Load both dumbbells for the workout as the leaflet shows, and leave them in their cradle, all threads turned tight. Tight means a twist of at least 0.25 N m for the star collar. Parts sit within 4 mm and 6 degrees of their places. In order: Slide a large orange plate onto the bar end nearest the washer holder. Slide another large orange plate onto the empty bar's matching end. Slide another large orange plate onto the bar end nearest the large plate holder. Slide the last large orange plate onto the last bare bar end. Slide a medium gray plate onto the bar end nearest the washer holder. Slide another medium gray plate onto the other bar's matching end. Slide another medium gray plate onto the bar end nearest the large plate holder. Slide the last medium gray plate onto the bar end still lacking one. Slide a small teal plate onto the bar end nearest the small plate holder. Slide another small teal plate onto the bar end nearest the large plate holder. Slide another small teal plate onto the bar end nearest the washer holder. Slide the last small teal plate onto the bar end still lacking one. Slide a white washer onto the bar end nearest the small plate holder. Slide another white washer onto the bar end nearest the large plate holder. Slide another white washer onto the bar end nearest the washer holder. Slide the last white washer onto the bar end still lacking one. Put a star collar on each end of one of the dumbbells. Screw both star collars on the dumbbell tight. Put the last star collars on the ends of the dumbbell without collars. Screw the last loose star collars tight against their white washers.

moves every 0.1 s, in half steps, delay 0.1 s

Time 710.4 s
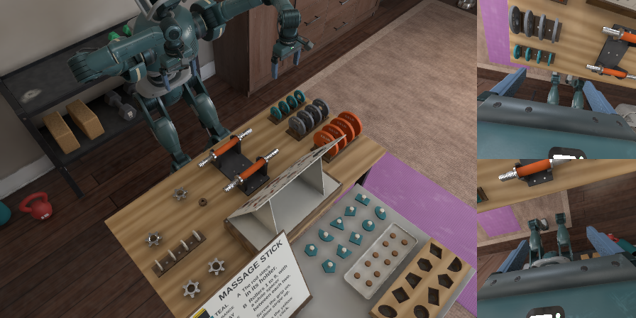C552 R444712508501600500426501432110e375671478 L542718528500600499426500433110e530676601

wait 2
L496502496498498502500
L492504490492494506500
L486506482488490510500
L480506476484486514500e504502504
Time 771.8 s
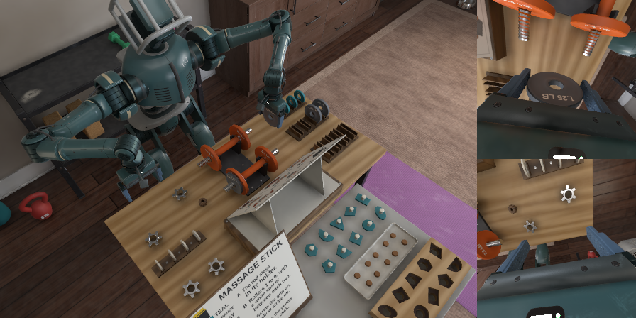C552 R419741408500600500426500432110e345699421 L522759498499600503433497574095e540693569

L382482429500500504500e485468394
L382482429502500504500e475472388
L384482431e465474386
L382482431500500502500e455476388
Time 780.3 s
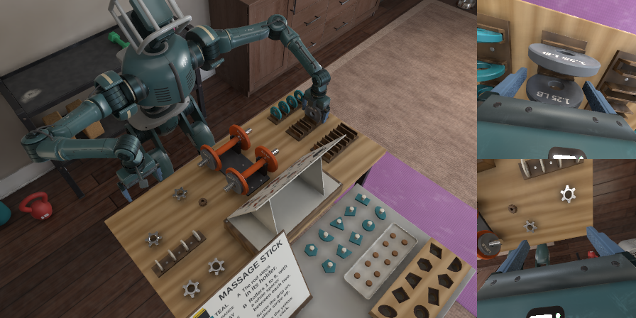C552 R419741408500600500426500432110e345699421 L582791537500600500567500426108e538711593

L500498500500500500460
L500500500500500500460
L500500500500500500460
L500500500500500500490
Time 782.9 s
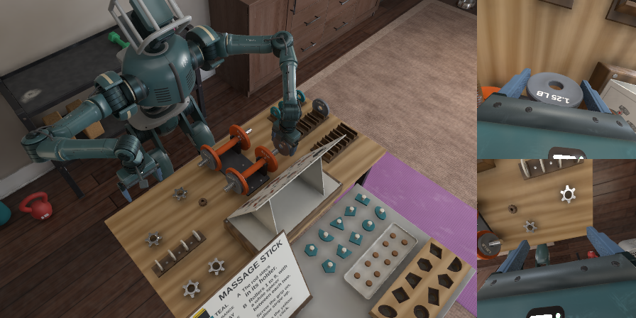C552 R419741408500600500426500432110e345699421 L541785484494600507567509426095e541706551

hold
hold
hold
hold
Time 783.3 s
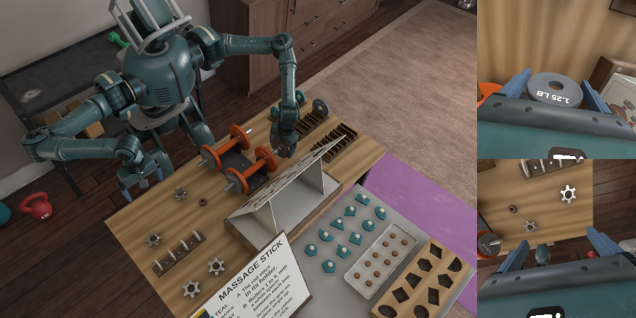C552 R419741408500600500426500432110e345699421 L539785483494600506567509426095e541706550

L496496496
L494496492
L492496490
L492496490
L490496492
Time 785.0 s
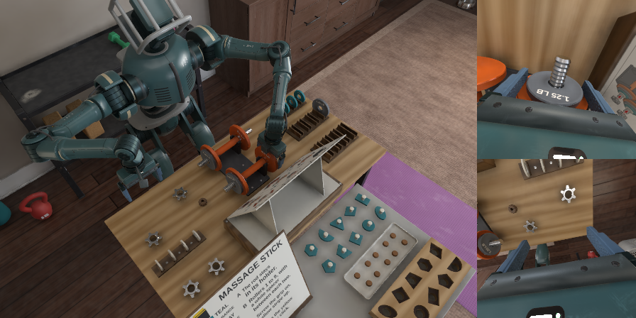C552 R419741408500600500426500432110e345699421 L526785470494600506567508426108e537707538

hold
L500500500
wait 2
L506484506e500484504
L518470514
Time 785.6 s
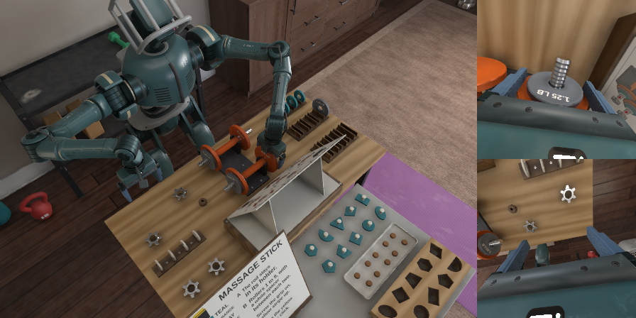C552 R419741408500600500426500432110e345699421 L527785471494600506567509426108e537705539

L544466538
L564474566502500502500
L578484584
L582494592502500502500e514500584
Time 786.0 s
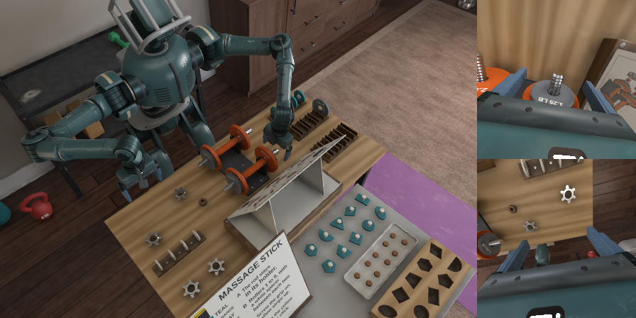C552 R419741408500600500426500432110e345699421 L535779479494600507567509426108e540703547

L582500594504500502500e508500582
L580504594504500502500e504504574
L581506596504500502500
L580506594504500502500
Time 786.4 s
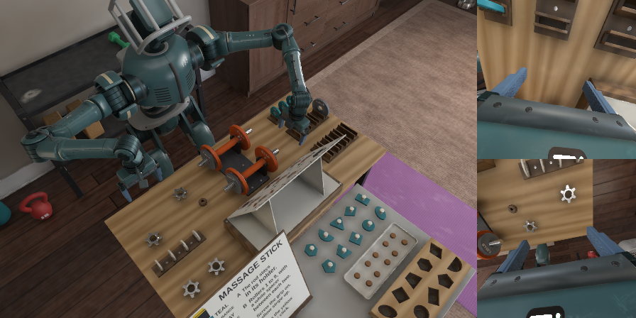C552 R419741408500600500426500432110e345699421 L555778501492599508567512426108e542704569

L580506594504500502500
L580506592504500502500
L580506592504500502500e494504536
L580506592504500502500
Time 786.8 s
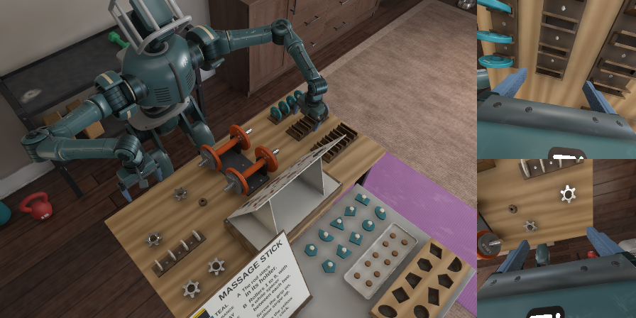C552 R419741408500600500426500432110e345699421 L572780521490599511566515427108e541707579

L580504594
L574506588502500502500
L562504574
L546502552502500500500
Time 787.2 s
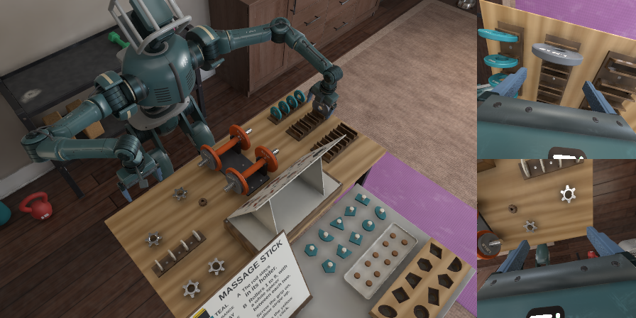C552 R419741408500600500426500432110e345699421 L589781541488599512566517427108e540710582

L526500528
hold
hold
hold
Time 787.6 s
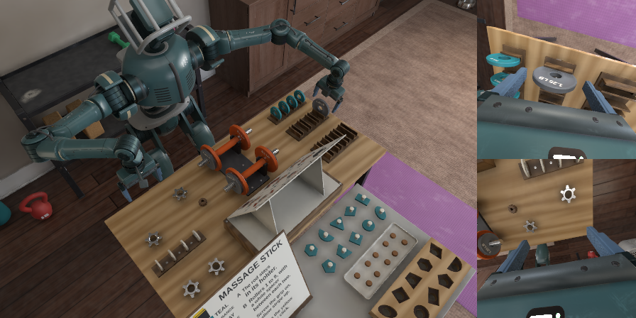C552 R419741408500600500426500432110e345699421 L593781546488598513566518427108e541710582

hold
hold
L496524502
L492544506e500506500
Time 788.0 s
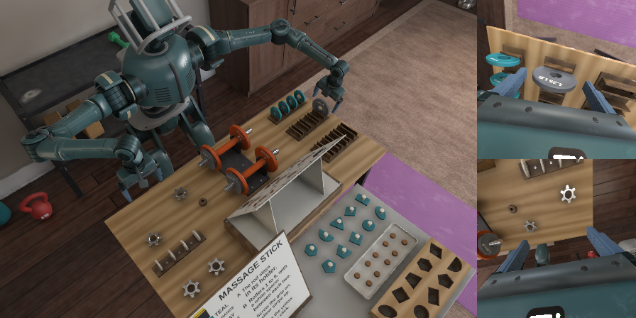C552 R419741408500600500426500432110e345699421 L593783546488598513566517427108e541711582

L492550508
L494540504
L496524502
hold
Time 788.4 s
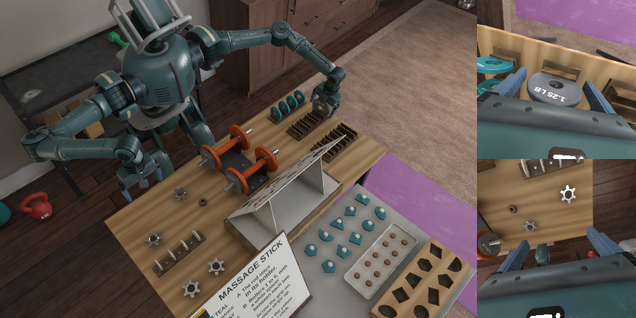C552 R419741408500600500426500432110e345699421 L592791547488598513566518427108e541712582

hold
L500500500500500500460
L500500500500500500460
L500500500500500500460
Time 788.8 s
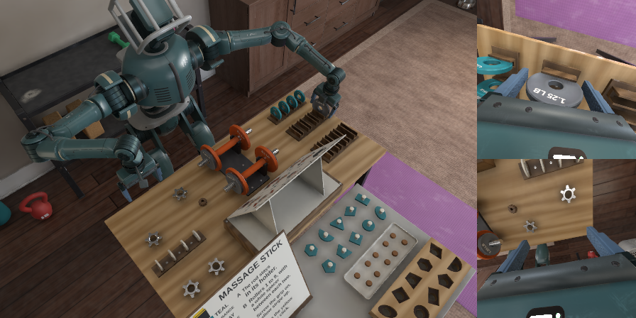C552 R419741408500600500426500432110e345699421 L592791547488598513566518427096e541713582

L500500500500500500460
L500500500500500500490
L500500500500500500490
L500500500500500500490
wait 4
L500474500
L498450498
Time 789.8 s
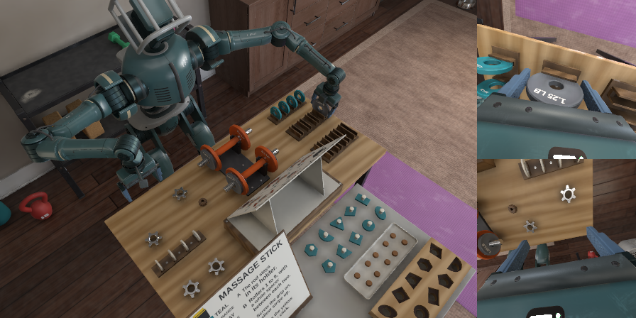C552 R419741408500600500426500432110e345699421 L592790547488598513566518427096e541712582

L488442492
L472448486
L440464472502500502500
L412480460504500504500
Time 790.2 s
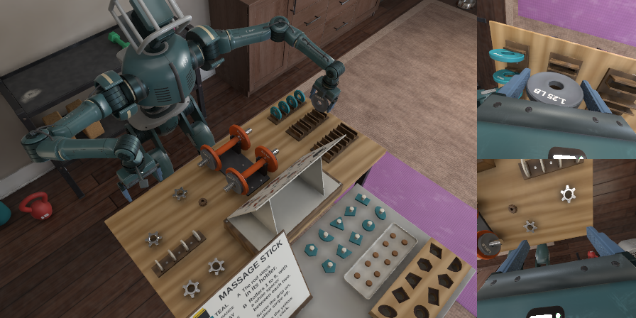C552 R419741408500600500426500432110e345699421 L585780544488598514566518427096e539709588

L392490453506500508500e496492512
L388494453508500510500e500490498
L386496453510500510500e504494486
L384496451510500510500e506494478
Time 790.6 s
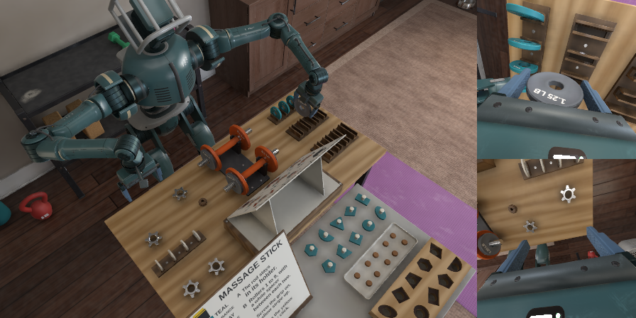C552 R419741408500600500426500432110e345699421 L562779534483597520565526429096e539707589

L384496451508500510500e508492470
L384498451508500510500e510492460
L384500451510500512500e512492448
L384500451510500512500e512494440
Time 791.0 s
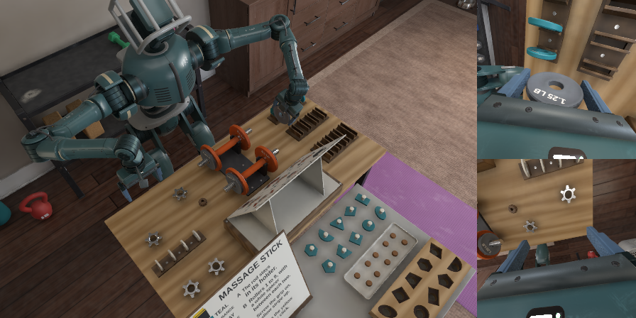C552 R419741408500600500426500432110e345699421 L540779525478594525563534430096e540706584

L386504451508500510500e508494434
L394510455506500508500
L416518462
L442522472
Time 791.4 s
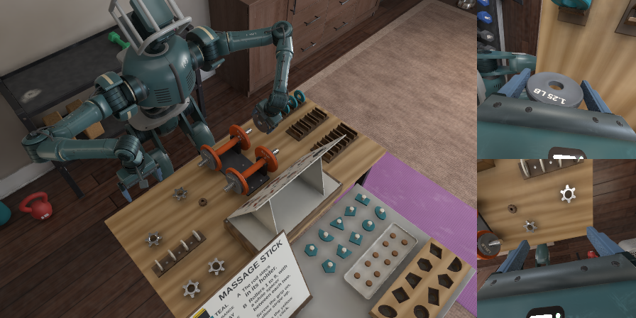C552 R419741408500600500426500432110e345700421 L516782515473591531561542432096e542706567

L472516486500498502500
hold
hold
L500498500
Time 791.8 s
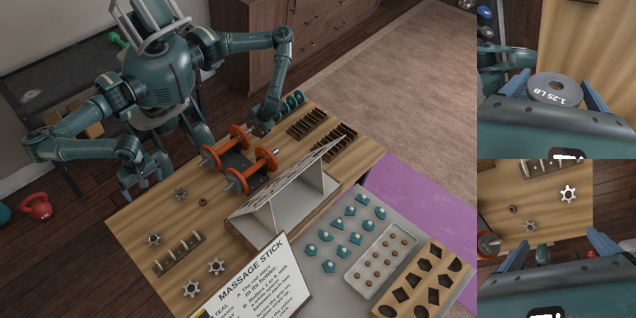C552 R419741408500600500426500432110e345699421 L512784513472591531561542433096e542707564

L498498498
L494500496
L490500494
L488500492
L490498492
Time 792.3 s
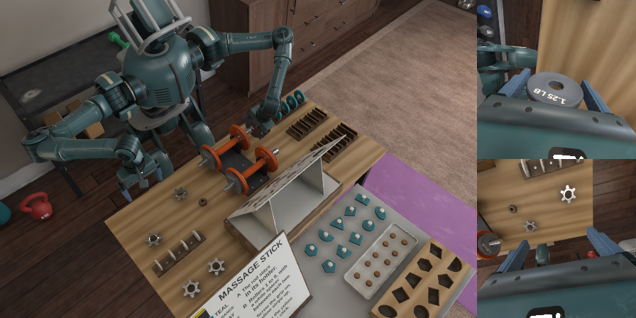C552 R419741408500600500426500432110e345700421 L511785512472591531561542433096e542707563

L490496492
L488496488
L480496480
L472496472
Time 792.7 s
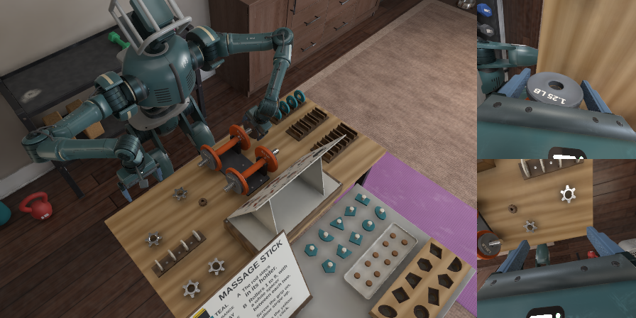C552 R419741408500600500426500432110e345700421 L508785510472591531561542433096e542707561

L464496466
L462496466
L468498472
L478498480
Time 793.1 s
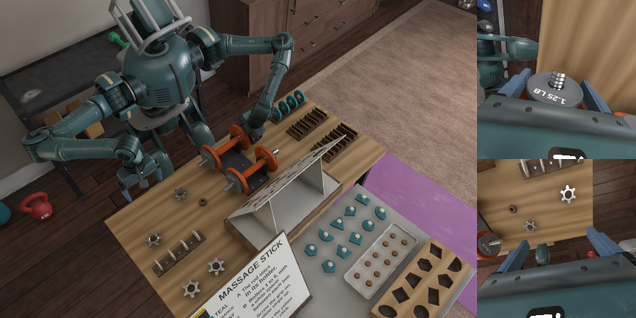C552 R419741408500600500426500432110e345700421 L501785504472591531561542433096e541708552

L490496488
L496498496500500500512
hold
hold
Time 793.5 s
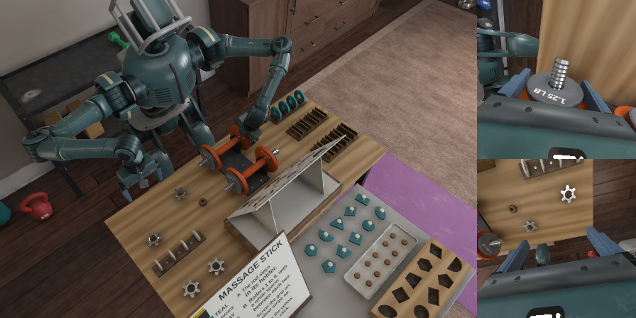C552 R419741408500600500426500432110e345699421 L498785501472591531561542433103e540708549

hold
hold
hold
L512486502
L526474506e502480518
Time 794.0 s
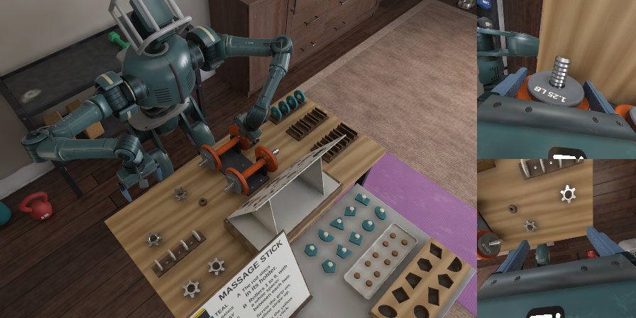C552 R419741408500600500426500432110e345700421 L498784501472591531561542433108e541707549

L552474530498500500500
L574482556498500498474
L584494574498500496500
L586504582496500496500
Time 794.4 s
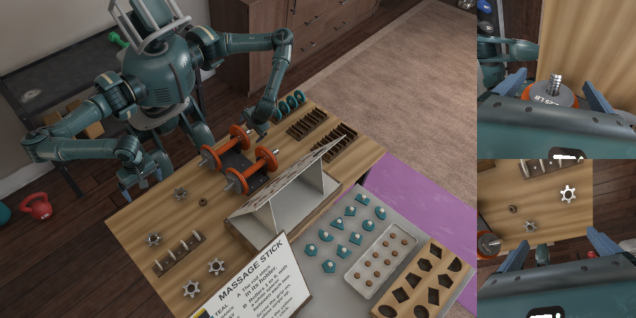C552 R419741408500600500426500432110e345699421 L511780509472591530561541432103e542705565

L586512586496500496500e493504602
L584516588496500496500
L582516586496502496500
L580516584498502496500
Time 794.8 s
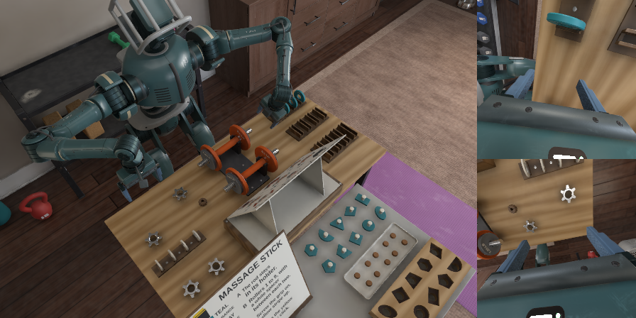C552 R419741408500600500426500432110e345699421 L529782527475593526562537431082e539708587

L566512568498500496500
L546508550
L524504526
hold
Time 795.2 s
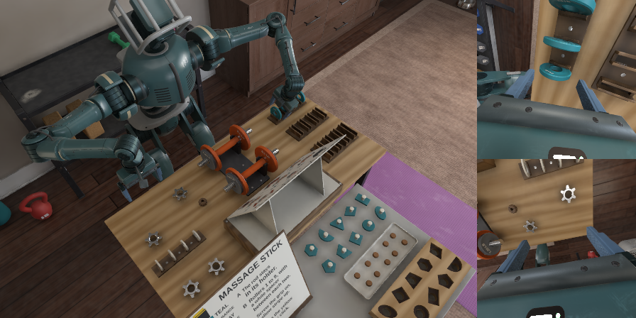C552 R419741408500600500426500432110e345699421 L541784541476594525563534430082e536710597

L502500500
hold
L498504500
L494522506
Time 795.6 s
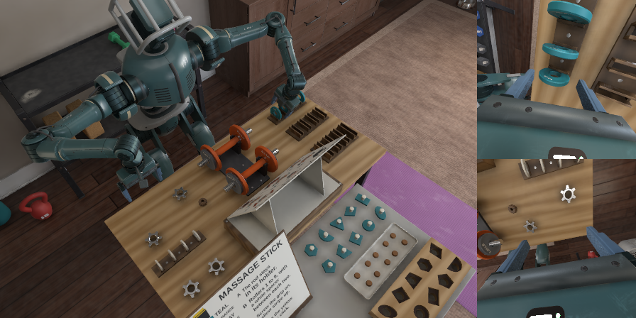C552 R419741408500600500426500432110e345699421 L542785541476594525563534430082e536710596

L488540512
L486546516
L488540514
L494524508
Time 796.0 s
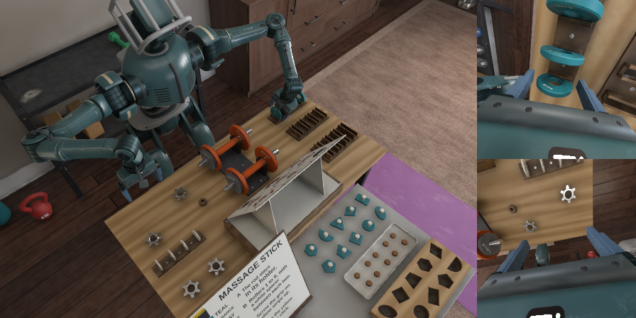C552 R419741408500600500426500432110e345699421 L540793544476594525563535430082e536712597

L498508502500500498500
hold
L500498500500500500460
L500500500500500500460
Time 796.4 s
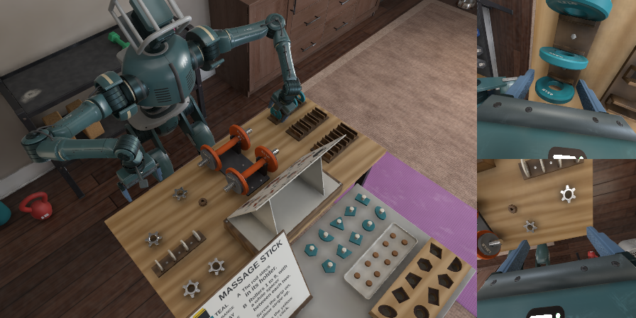C552 R419741408500600500426500432110e345699421 L539794544477594525563534430082e536713597

L500500500500500500460
L500500500500500500460
L500500500500500500490
L500500500500500500490
L500500500500500500490
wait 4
L500474500
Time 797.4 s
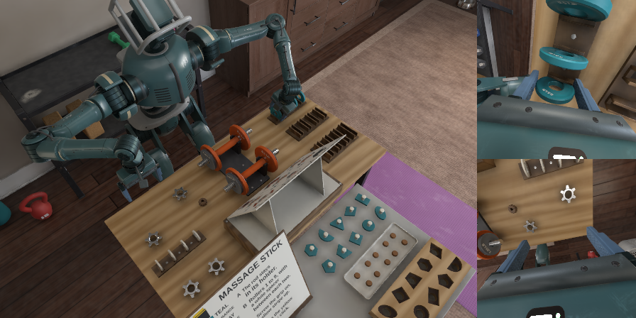C552 R419741408500600500426500432110e345699421 L539794544477594525563534430067e536713597

L498452496
L482450478502500502500
L464462456
L440478430504500504500
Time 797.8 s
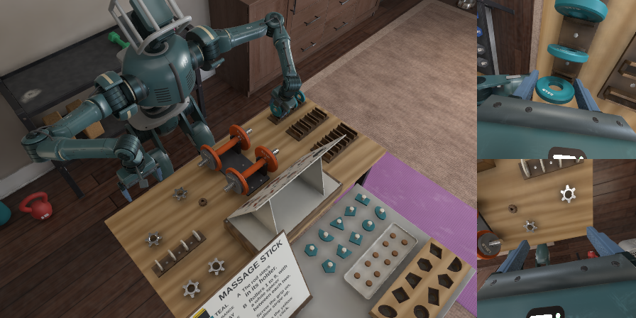C552 R419741408500600500426500432110e345699421 L538787543477594526563535431067e535712598

L424490414506500506500
L415498404506500508500
L418500406506500506500
L430500422504500504500e512494406
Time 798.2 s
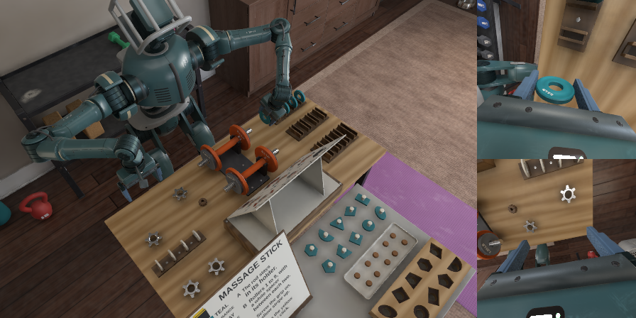C552 R419741408500600500426500432110e345699421 L521784523473591530561541432067e542710574

L448500442e504494430
L472500468500498502500
hold
hold
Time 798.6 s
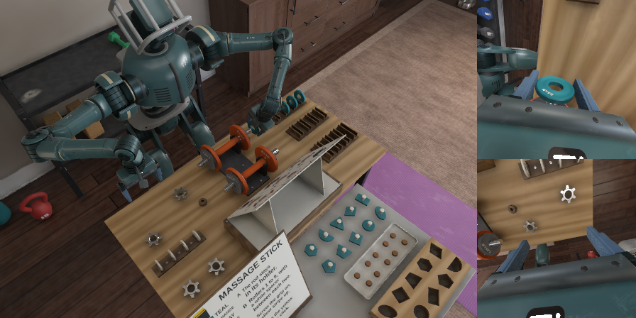C552 R419741408500600500426500432110e345699421 L511785513472590532561543433067e542709564

hold
hold
hold
L498498498
L494498494
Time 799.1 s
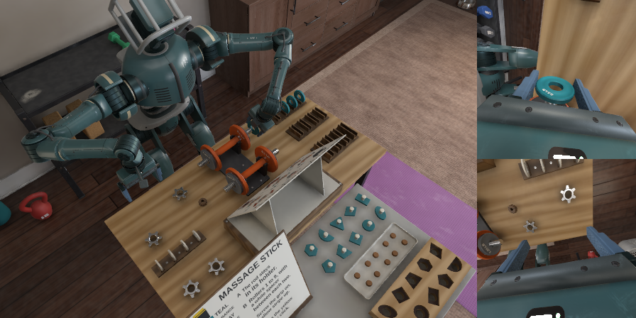C552 R419741408500600500426500432110e345699421 L511785513472591532561542433067e542709564

L492500490
L492500490
L490498492
L486498490
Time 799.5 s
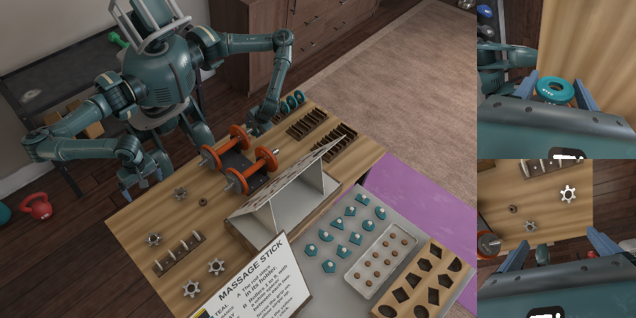C552 R419741408500600500426500432110e345699421 L509785511472591532561542433067e542709562

L476498478
L464498466
L464498464
L470498472
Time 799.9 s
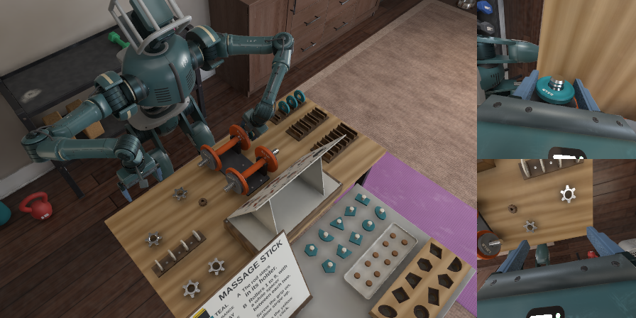C552 R419741408500600500426500432110e345699421 L504785506472590532561543433067e542710557

L484500484
L494500494500500500513
hold
hold
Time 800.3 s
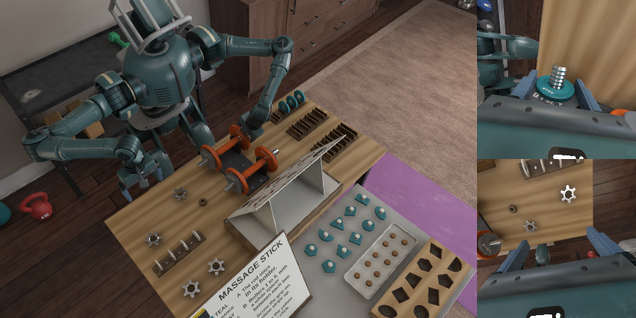C552 R419741408500600500426500432110e345699421 L501785503472591532561542433079e541710552

hold
hold
hold
L510486502
L524472506500500500503
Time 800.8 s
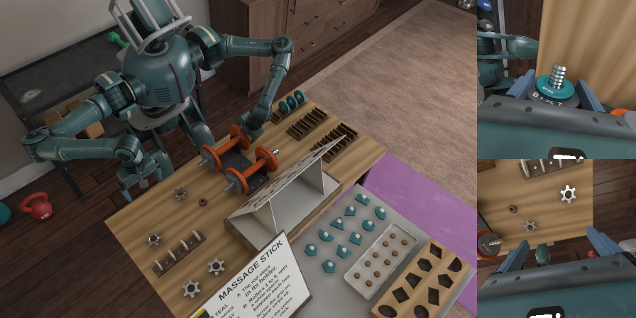C552 R419741408500600500426500432110e345699421 L501784503472590532561543433080e541710552

L548472528498500500500e504480546
L572482554
L582494572498500498500
L584502580498500496500
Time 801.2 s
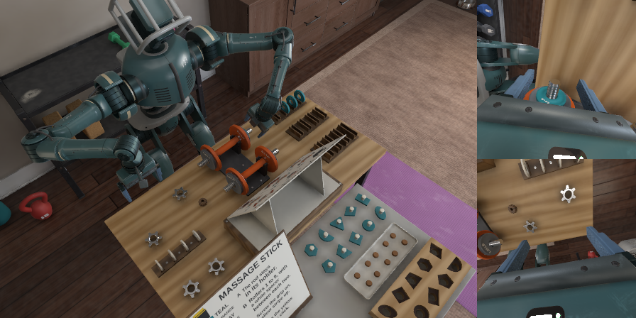C552 R419741408500600500426500432110e345699421 L513779511472591531561542432083e542707562

L584508584496500496500
L584512586496500496500
L582514586496500496500e480510584
L580514584498500494500e476504578
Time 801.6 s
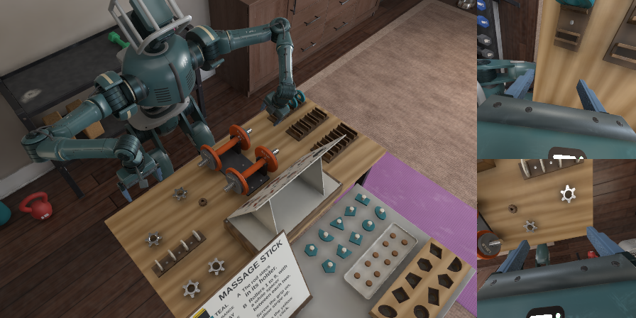C552 R419741408500600500426500432110e345699421 L531781529474593527562538431083e540709583

L580514586498500494500
L578514582498500496500
L562510566
L544508546
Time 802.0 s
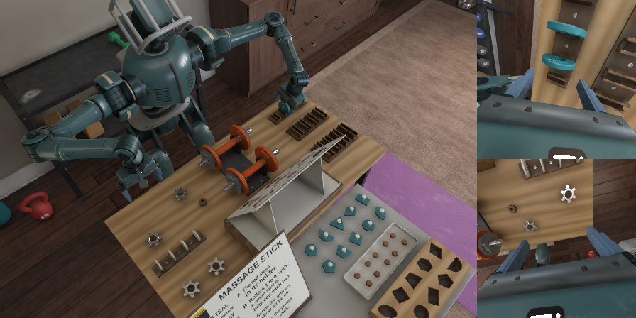C552 R419741408500600500426500432110e345699421 L549784548476594525563535431083e534712601

L524504524
L508502508
hold
hold
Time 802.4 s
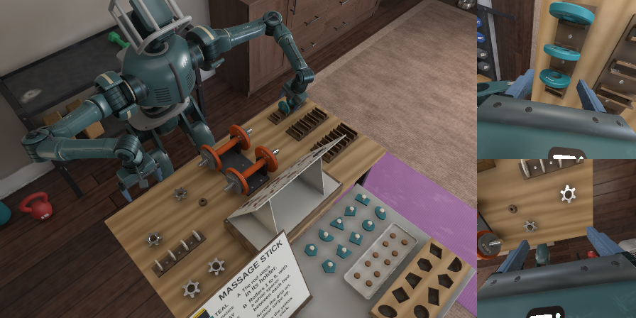C552 R419741408500600500426500432110e345699421 L552785551476594525563535431083e533713602

L494520504
L490542510
L488548514
L490538510
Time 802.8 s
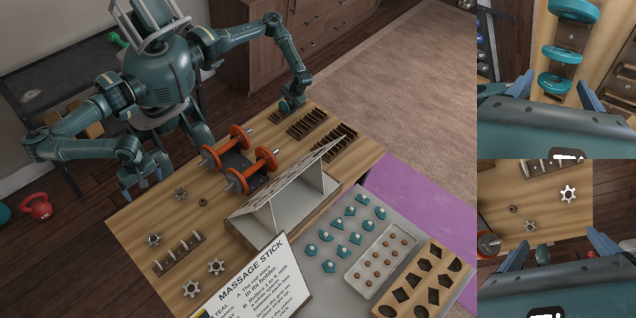C552 R419741408500600500426500432110e345699421 L551791552476594526563535431083e533713602

L494522506
hold
hold
L500500500498502500460
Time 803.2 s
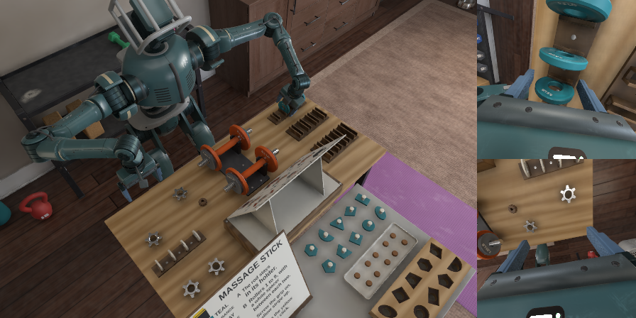C552 R419741408500600500426500432110e345699421 L549795553477594526563535431083e533714602

L500500500500502500460
L500500498500500500460
L500500498500500500460
L500500500500500500490
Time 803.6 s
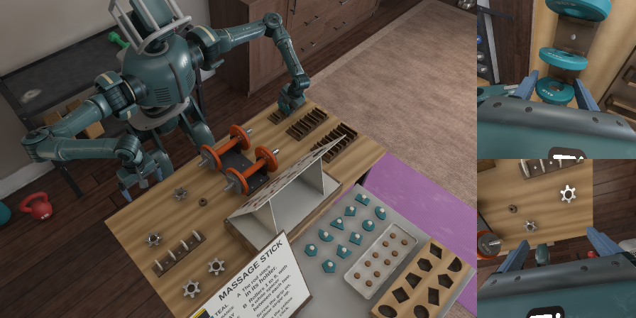C552 R419741408500600500426500432110e345699421 L549794553477594526563535430067e533714603

L500500500500500500490
L500500500500500500490
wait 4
L500474500
L500450496
L496450472498500498500
L492464442498500498500e516480466
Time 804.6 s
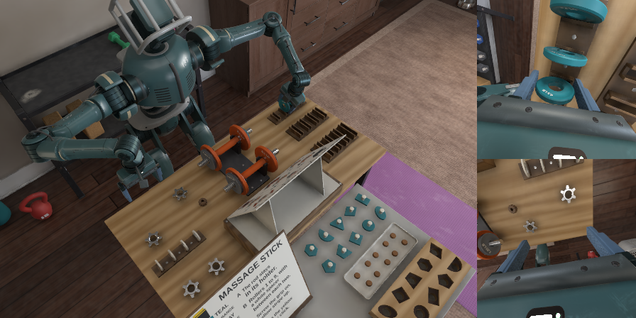C552 R419741408500600500426500432110e345699421 L549788553477594525563534430067e533714603

L486478406496500496500
L483488378490500492500
L481498370488500490500
L483500368486498488500
